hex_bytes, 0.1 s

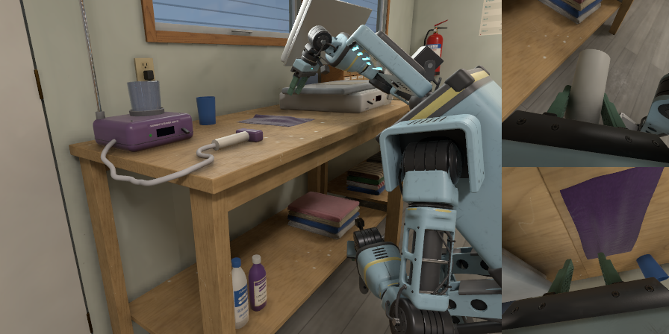R 162 97 1322, -39 87 31, -63 0 -78, 46. L 359 650 1031, 18 71 68, 97 0 -25, 51. Camera 1064, -1 28 96, 100 4 0

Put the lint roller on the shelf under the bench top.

8008008008008008009437E776B80C7AF7FE852A09
